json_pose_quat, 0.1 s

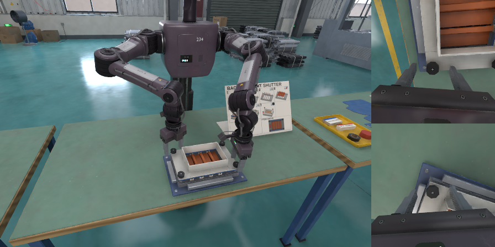R 470 -174 879, 0 0 -100, -42 91 0, 70. L 615 68 880, 0 0 -100, -99 15 0, 70. Base. Camera 1129 -311 1449, -81 23 -54, 26 97 3
{"right": {"position": [0.470, -0.174, 0.879], "rotation": [0.001, 0.216, -0.976, -0.001], "gripper": 0.070}, "left": {"position": [0.615, 0.068, 0.880], "rotation": [0.000, -0.652, 0.758, 0.002], "gripper": 0.070}, "base": [0.000, 0.000, 0.000]}

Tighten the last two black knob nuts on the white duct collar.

{"right": {"position": [0.465, -0.179, 0.911], "rotation": [0.001, 0.216, -0.976, 0.000]}, "left": {"position": [0.610, 0.077, 0.917], "rotation": [0.000, -0.653, 0.758, 0.002]}}
